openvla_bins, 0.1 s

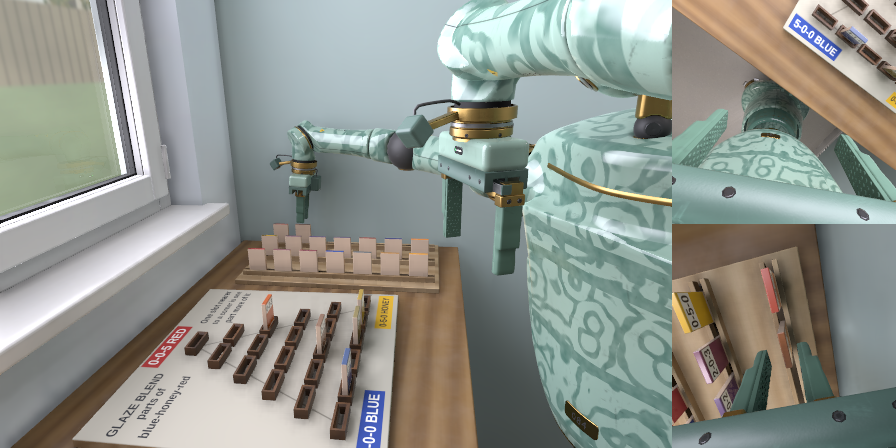R -91 -21 1277, -5 95 32, 20 -30 93, 28. L 157 21 535, 4 95 31, -20 -29 93, 110. Base. Camera 466, -4 -95 -31

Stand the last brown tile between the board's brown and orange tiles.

128 128 128 128 128 128 66 128 128 128 128 128 128 255 128 128 128
